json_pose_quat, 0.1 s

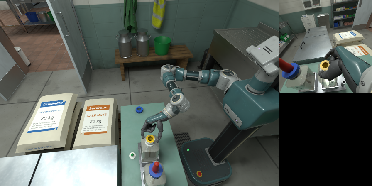R 589 49 255, 34 60 -72, 87 -49 1, 35, tips 15 12 124, 15 81 126, 6 43 74, -10 40 65, -21 39 59. Camera 699 354 890, -14 -69 -71, -97 22 -2
{"arm": {"position": [0.589, 0.049, 0.255], "rotation": [0.185, -0.801, -0.469, -0.323], "gripper": 0.035, "thumb": [0.015, 0.012, 0.124], "index": [0.015, 0.081, 0.126], "middle": [0.006, 0.043, 0.074], "ring": [-0.010, 0.040, 0.065], "little": [-0.021, 0.039, 0.059]}}

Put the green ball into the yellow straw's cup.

{"arm": {"thumb": [0.015, 0.013, 0.124], "index": [0.015, 0.082, 0.125], "ring": [-0.010, 0.040, 0.066]}}
